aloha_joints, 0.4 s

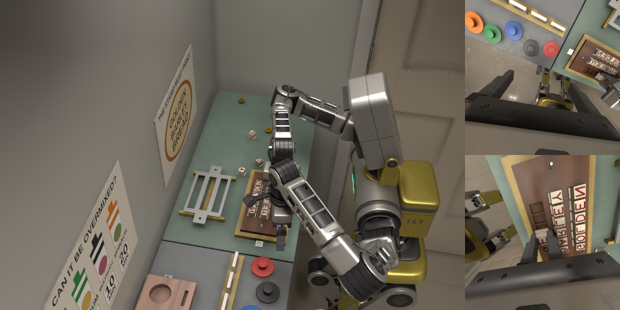R joints 99 22 -79 115 104 -99 11, 326 -32 73, 0 0 -100, 99 -12 0, 19. L joints 155 50 -117 106 -45 104 -124, 325 229 242, 0 0 -100, 7 -100 0, 110. Torso joints 367. Base. Camera 345 1084 1382, 8 -70 -71, -99 -10 -2
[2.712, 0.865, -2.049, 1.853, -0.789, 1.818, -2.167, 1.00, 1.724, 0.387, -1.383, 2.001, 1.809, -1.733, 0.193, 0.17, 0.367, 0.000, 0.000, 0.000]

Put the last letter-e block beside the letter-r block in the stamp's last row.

[2.712, 0.865, -2.049, 1.853, -0.789, 1.818, -2.167, 1.00, 1.709, 0.386, -1.396, 2.007, 1.788, -1.723, 0.192, 0.00, 0.367, 0.000, 0.000, -0.001]
